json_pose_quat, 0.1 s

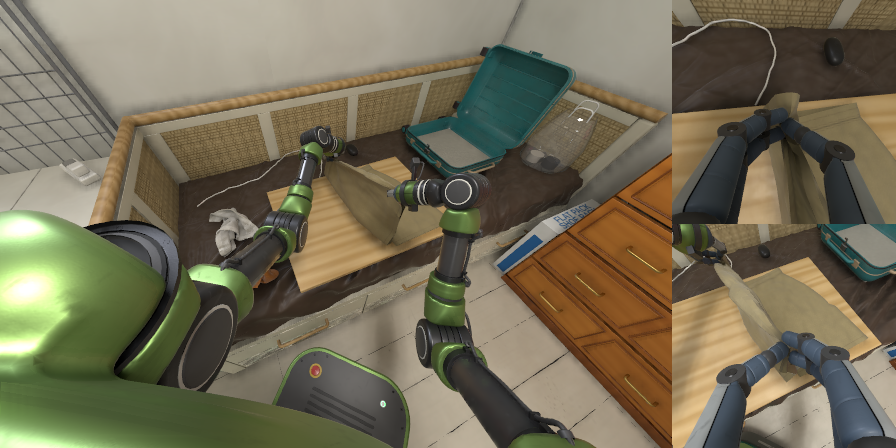R 629 34 294, 67 27 -70, 41 -91 4, 0, tips 0 -3 145, 12 6 148, -12 11 144. L 869 355 178, 54 28 -79, 55 -83 8, 0, tips 0 6 145, 12 -5 147, -12 -5 146. Base. Head 22 52. Camera 104 30 769, 57 23 -79, 37 -93 0
{"right": {"position": [0.629, 0.034, 0.294], "rotation": [0.063, -0.899, -0.200, -0.385], "gripper": 0.000, "thumb": [0.000, -0.003, 0.145], "index": [0.012, 0.006, 0.148], "middle": [-0.012, 0.011, 0.144]}, "left": {"position": [0.869, 0.355, 0.178], "rotation": [0.056, -0.903, -0.284, -0.317], "gripper": 0.000, "thumb": [0.000, 0.006, 0.145], "index": [0.012, -0.005, 0.147], "middle": [-0.012, -0.005, 0.146]}, "base": [0.000, 0.000, 0.000], "head": [0.384, 0.907]}

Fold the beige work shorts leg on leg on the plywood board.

{"right": {"position": [0.623, 0.040, 0.295], "rotation": [0.063, -0.899, -0.199, -0.386], "thumb": [0.000, 0.010, 0.139], "index": [0.012, -0.010, 0.141], "middle": [-0.012, 0.008, 0.143]}, "left": {"position": [0.863, 0.361, 0.178], "rotation": [0.055, -0.905, -0.280, -0.316], "thumb": [0.000, -0.022, 0.127], "index": [0.012, 0.018, 0.134], "middle": [-0.012, 0.017, 0.134]}, "base": [0.004, -0.005, 0.001]}
